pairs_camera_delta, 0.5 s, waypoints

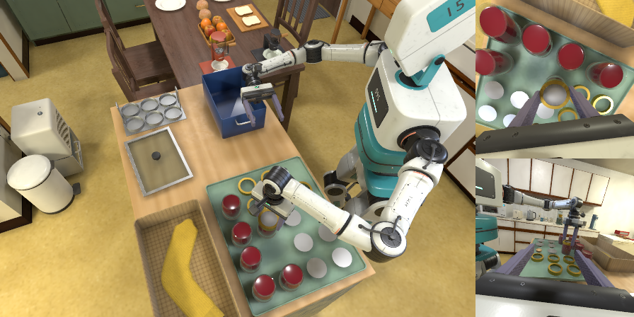R 115 -149 1183, 25 84 -48, -97 20 -15, 104. L 105 207 1038, 0 57 82, -79 -50 35, 73. Base. Camera 1068, 0 -57 -82

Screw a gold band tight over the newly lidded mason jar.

R: position x=+0 y=+0 z=+0 | L: position x=+0 y=+2 z=+4 rotation rx=+0.2 ry=+35.5 rz=+51.0 grip=-6 | base forward=+0 left=+0 turn_left=+0.0
